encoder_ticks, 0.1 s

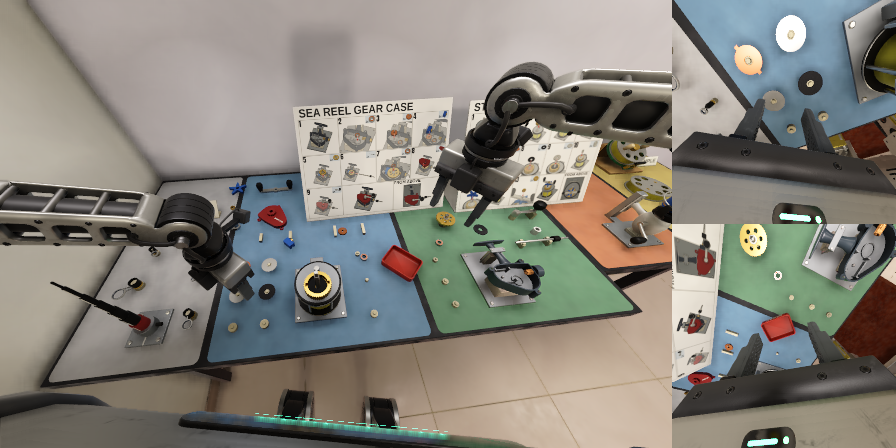R joints 101 48 -103 105 -84 83 -81, 439 -203 982, 0 0 -100, -68 -73 0, 64. L joints 87 62 -115 130 -110 70 -137, 304 225 859, 0 0 -100, -50 -87 0, 52. Torso joints 435. Base. Head 4 50. Camera 117 6 1304, 64 5 -77, 7 -100 0
3192,2589,873,3239,1087,2994,1124,64,3036,2751,738,3532,798,2846,484,52,435,0,0,2048,2094,2618

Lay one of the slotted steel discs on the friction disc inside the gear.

3191,2588,872,3238,1086,2993,1125,64,3021,2777,719,3515,774,2821,454,52,436,0,0,2048,2094,2618
